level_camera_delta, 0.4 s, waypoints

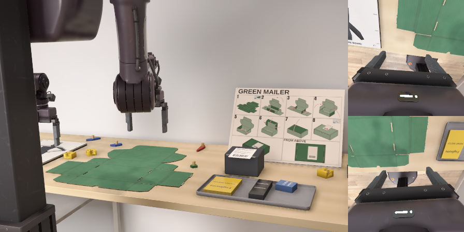R -97 293 1296, 0 100 0, 95 0 -32, 110. L -477 354 1406, 0 100 0, 95 0 -32, 110. Base. Camera 492, -1 19 98, 100 3 0

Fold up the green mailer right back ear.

R499500501 L499501501 B590548482
